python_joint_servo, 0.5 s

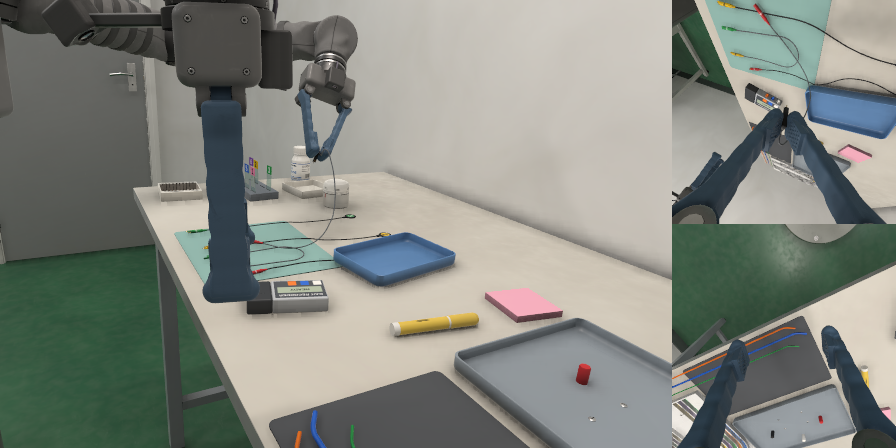R joints 120 62 -121 129 -112 93 -145, 405 -281 187, 3 -1 -100, 0 100 -1, 85. L joints 73 51 -71 80 -96 105 96, 550 238 174, -18 -60 -78, 94 12 -31, 4. Camera 411 -622 320, 19 93 -31, 98 -19 5
right.servo_j([2.099, 1.085, -2.120, 2.251, -1.949, 1.623, -2.536])
right.gripper.move(0.085)
left.servo_j([1.280, 0.896, -1.245, 1.392, -1.670, 1.832, 1.683])
left.gripper.move(0.004)

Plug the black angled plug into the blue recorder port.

right.servo_j([1.905, 0.725, -1.997, 2.242, -2.047, 1.492, -2.093])
left.servo_j([0.992, 0.978, -0.998, 1.508, -1.310, 1.535, 1.880])
left.gripper.move(0.000)
